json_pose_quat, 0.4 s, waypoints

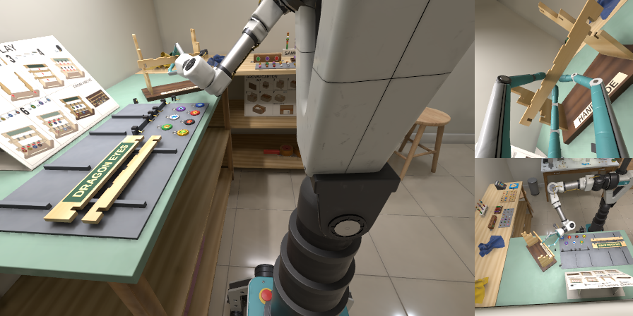R 477 -705 958, 55 -83 -4, -2 4 -100, 26, tips 0 -26 199, 13 10 198, -11 10 198. Base. Camera 118 256 1143, 10 -81 -58, -99 -9 -5
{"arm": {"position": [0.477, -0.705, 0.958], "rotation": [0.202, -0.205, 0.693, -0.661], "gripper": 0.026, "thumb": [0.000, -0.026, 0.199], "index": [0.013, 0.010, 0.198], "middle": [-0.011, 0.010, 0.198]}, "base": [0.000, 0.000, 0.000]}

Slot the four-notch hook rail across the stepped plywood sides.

{"arm": {"position": [0.483, -0.713, 0.951], "gripper": 0.011, "thumb": [0.000, -0.017, 0.197], "index": [0.012, 0.005, 0.197], "middle": [-0.008, 0.001, 0.196]}}
